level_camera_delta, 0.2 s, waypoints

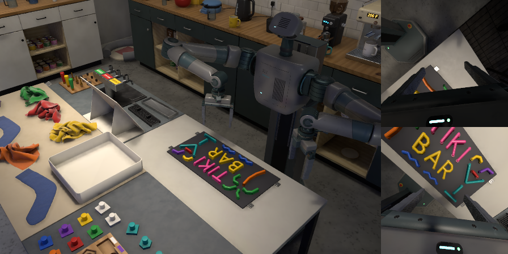R 127 1013 1486, -1 100 -1, -98 -1 20, 128. L 469 1015 1143, 0 100 0, 20 0 -98, 128. Base. Camera 1171, -1 57 82, 100 1 0

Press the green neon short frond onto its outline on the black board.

R492502546501500499501 L500500500 B500500500
